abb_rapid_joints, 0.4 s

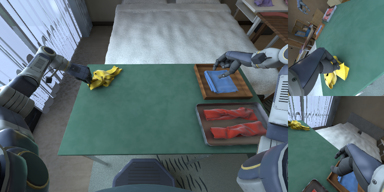R joints 64 49 -41 92 69 -90 -13, 482 -332 1043, 5 28 -96, 94 31 14, 16, tips 15 25 124, 15 69 126, 7 43 74, -10 40 66, -22 39 59. L joints 39 69 -77 26 110 -85 -123, 566 328 871, 22 -6 -97, 16 99 -3, 0, tips 15 -42 126, 16 -54 126, 6 -45 63, -10 -43 56, -22 -42 51. Torso joints 609. Base. Head 0 57. Camera 72 0 1461, 56 0 -83, 0 -100 0
T_ROB_R: MoveAbsJ [64.2,49.4,-41.0,91.7,68.5,-89.9,-13.5], vmax, fine, tool0;
T_ROB_R: g_MoveTo 15.9;
T_ROB_R: Set_thumb [14.9,25.0,124.4];
T_ROB_R: Set_index [15.1,68.8,125.6];
T_ROB_R: Set_middle [6.5,43.2,73.9];
T_ROB_R: Set_ring [-10.1,40.2,66.2];
T_ROB_R: Set_little [-21.6,39.3,59.3];
T_ROB_L: MoveAbsJ [39.3,69.5,-77.3,26.1,109.7,-85.1,-122.9], vmax, fine, tool0;
T_ROB_L: g_MoveTo 0.0;
T_ROB_L: Set_thumb [15.0,-41.6,125.7];
T_ROB_L: Set_index [16.4,-54.0,126.3];
T_ROB_L: Set_middle [6.1,-44.8,62.7];
T_ROB_L: Set_ring [-9.7,-42.8,56.0];
T_ROB_L: Set_little [-21.9,-42.0,51.1];
Set_torso [608.6];
Set_base [0.0,0.0,0.0];
Set_head [-0.1,57.2];

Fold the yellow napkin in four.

T_ROB_R: Set_thumb [14.8,24.3,124.4];
T_ROB_R: Set_index [15.0,68.4,125.5];
T_ROB_R: Set_middle [6.5,43.5,73.7];
T_ROB_R: Set_ring [-10.2,40.6,66.0];
T_ROB_R: Set_little [-21.4,39.3,59.4];
T_ROB_L: MoveAbsJ [38.2,66.7,-63.6,26.1,96.3,-88.0,-122.1], vmax, fine, tool0;
T_ROB_L: Set_thumb [17.8,-71.9,112.7];
T_ROB_L: Set_index [22.1,-23.0,111.3];
T_ROB_L: Set_middle [6.1,-44.0,63.2];
T_ROB_L: Set_ring [-10.2,-42.3,56.1];
T_ROB_L: Set_little [-21.3,-41.2,51.8];
